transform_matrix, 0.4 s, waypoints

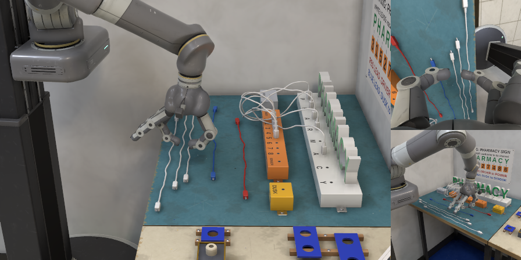R 447 -166 906, -12 2 -99, -99 9 12, 21, tips 0 -24 158, 30 125 157, 0 21 160, -30 125 157. Base. Camera 768 -1593 1660, -18 88 -44, 98 18 -3
matrix: -0.088 -0.989 -0.119 0.447 -0.996 0.087 0.016 -0.166 -0.005 0.120 -0.993 0.906; gripper: 0.021; thumb: 0.000 -0.024 0.158; index: 0.030 0.125 0.157; middle: 0.000 0.021 0.160; ring: -0.030 0.125 0.157
base: 0.000 0.000 0.000

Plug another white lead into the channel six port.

matrix: -0.081 -0.989 -0.124 0.446 -0.997 0.080 0.008 -0.167 0.002 0.124 -0.992 0.803; thumb: 0.000 -0.023 0.158; middle: 0.000 0.022 0.160
